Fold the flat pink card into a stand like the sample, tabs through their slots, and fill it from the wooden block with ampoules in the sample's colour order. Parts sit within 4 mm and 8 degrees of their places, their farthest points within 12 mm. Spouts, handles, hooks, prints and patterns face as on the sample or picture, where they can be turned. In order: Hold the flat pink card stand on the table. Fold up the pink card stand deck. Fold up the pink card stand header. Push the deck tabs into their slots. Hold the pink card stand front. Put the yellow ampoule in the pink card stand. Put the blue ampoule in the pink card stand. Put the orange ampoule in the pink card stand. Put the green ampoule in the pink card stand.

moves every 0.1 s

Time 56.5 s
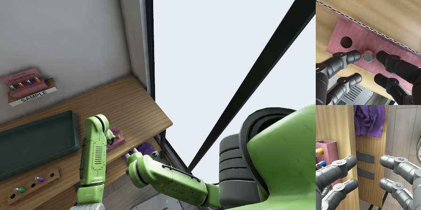C552 R470672300474589537551545426030t519477646i518523647m482523646r482477647e558636257 L426683326485598509551500586020t518518647i518482647m482483647r482517647e444632244

L493463494m500499500
L485458489
L472467481
L461480474
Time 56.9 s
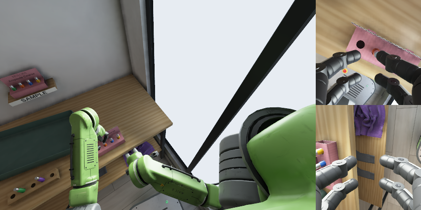C552 R470672300474589537551545426030t519477646i518523647m482523646r482477647e557636257 L419668322485598510551499586020t518518647i518482647m482482647r482517647e443627243

L455493470
L454502469499500500500
L453506469
L454506469
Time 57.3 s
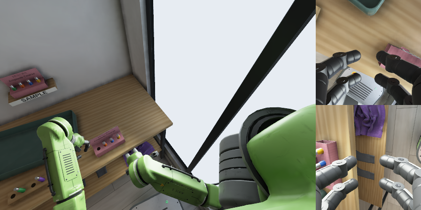C552 R470672300474589537551545427030t519477646i518523647m482523646r482477647e558636257 L400667309486599509551499586020t518518647i518482647m482482647r482517647e440627236

L454505469
L454506469e494498493
L454506469
L454506469
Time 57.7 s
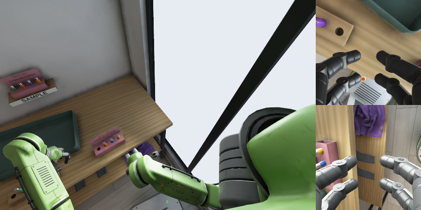C552 R470673300474589537551545426030t519477646i518523647m482523646r482477647e558636257 L380671296486599509551499586020t518518647i518482647m482482647r482517647e438628233

L454506469
L454506469
L454505469
L454505469
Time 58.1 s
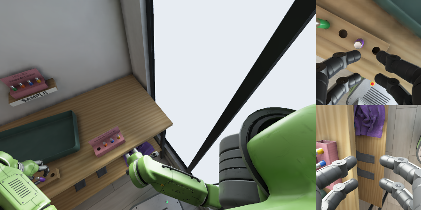C552 R470673300474589537551545426030t519477646i518523647m482523646r482477647e558636257 L360674283486599509551499586020t518518647i518482647m482482647r482517647e431627234

L456505470
L459506472
L469507479
L481508487
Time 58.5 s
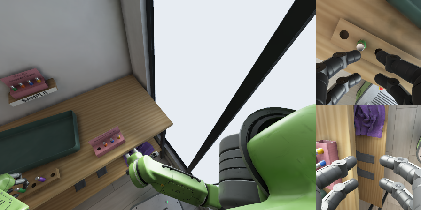C552 R470673300474589537551545427030t519477646i518523647m482523646r482477647e558636257 L343677272486599509551499586020t518518647i518482647m482482647r482517647e421626235

L492505493
L499501498
hold
hold
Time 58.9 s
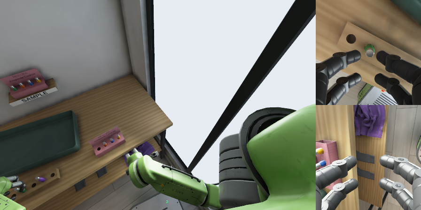C552 R470673300474589537551545427030t519477646i518523647m482523646r482477647e558636257 L340678270485599509551500586020t518518647i518482647m482482647r482517647e420626234

L501499500500501500500
hold
L501502499
L501508500
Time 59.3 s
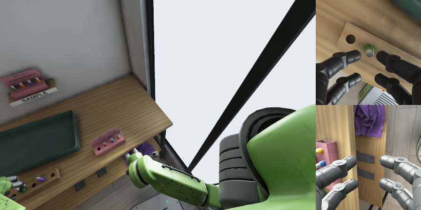C552 R470673300474589537551545427030t519477646i518523647m482523646r482477647e558636257 L340679270485599509552500585020t518518647i518482647m482482647r482517647e420626234

L501512500
L501513501
L501510500t500494500i500506500m500505500r500495500
L501505500
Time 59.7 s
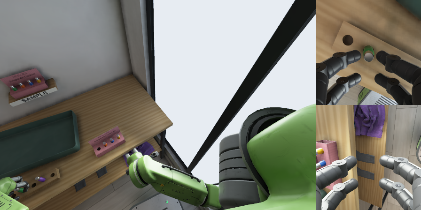C552 R470673300474589537551545427030t519477646i518523647m482523646r482477647e558636257 L340684270486599509552500585019t518517647i518482647m482483647r482517647e420628234

L501502499t500494500i500506500m500505500r500495500
Lt500496500i500506500m500505500r500495500
Lt500495498i500507497m500505498r500495498
Lt500490495i500515493m500513494r500487494
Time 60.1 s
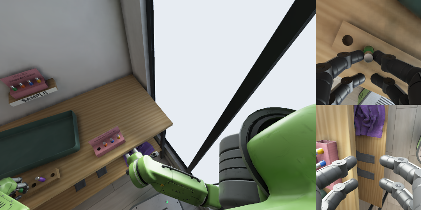C552 R470673300474589537551545427030t519477646i518523647m482523646r482477647e558636257 L340685270485598509552500585010t518513648i518487648m482489647r482511647e420628234

Lt500484492i500523488m500519490r500481490
L501499500t500484492r500483491
Lt500483492i500523489m500516492r500484492
L502498500
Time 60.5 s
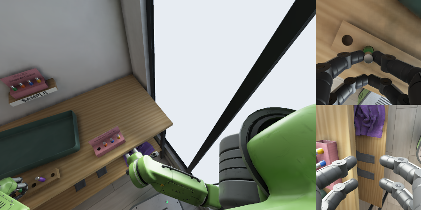C552 R470673300474589537551545427030t519477646i518523647m482523646r482477647e558636257 L340685270485599509552500585008t518511646i518488646m482494644r482505644e420628234

L502498500
hold
hold
L501486500
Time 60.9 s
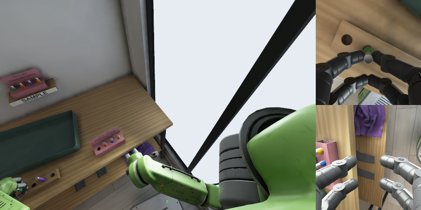C552 R470673300474589537551545427030t519477646i518523647m482523646r482477647e558636257 L341684271485599509552500585007t518511646i518488646m482494644r482505644e420628234

L502472500
L507460503
L515457506
L529466513
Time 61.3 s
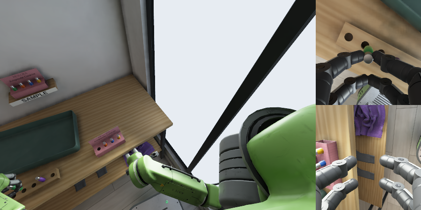C552 R470673300475589537551545427030t519477646i518523647m482523646r482477647e558636257 L342672272485598509552500585007t518511646i518488646m482494644r482505644e422624235

L542481521
L549493525
L552499526
L553502526
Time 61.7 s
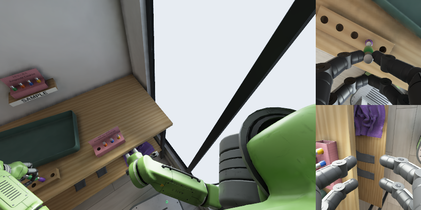C552 R470673300474589537551545427030t519477646i518523647m482523646r482477647e558636257 L362665282485598509552500585007t518511646i518488646m482494644r482505644e432625233

L552503525
L552503525
L552503525
L553503526500501499500
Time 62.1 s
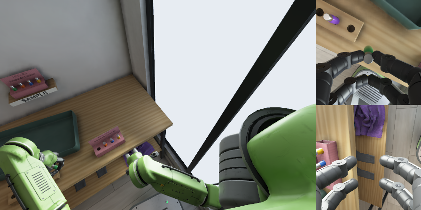C552 R470673300474589537551545427030t519477646i518523647m482523646r482477647e558636257 L384666293484598509552501585007t518511646i518488646m482494644r482505644e441627230

L552504527
L550504529
L547505532
L543507536
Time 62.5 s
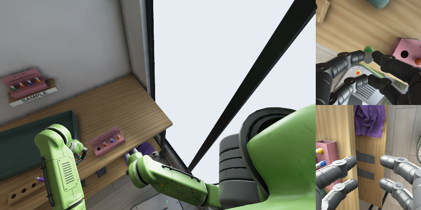C552 R470673300474589537551545427030t519477646i518523647m482523646r482477647e558636257 L405668306485598509553501585007t518511646i518488646m482494644r482505644e443628232

L538509537
L529507532
L519505524
L509502512
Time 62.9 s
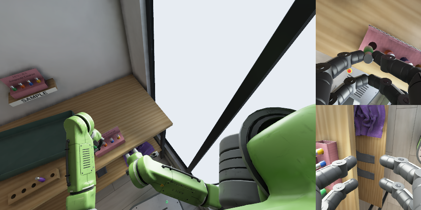C552 R470673300474589537551545426030t519477646i518523647m482523646r482477647e558636256 L418671319485599508553501585007t518511646i518488646m482494644r482505644e443628240

L503500503
hold
hold
hold
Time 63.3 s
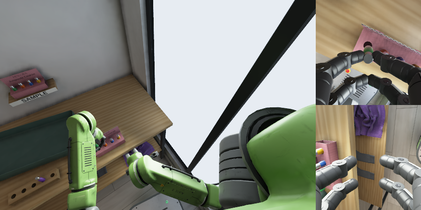C552 R470673300474589537551545427030t519477646i518523647m482523646r482477647e558636257 L419671320485599509553500585007t518511646i518488646m482494644r482505644e443629241

hold
L499500499
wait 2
L500500499
hold
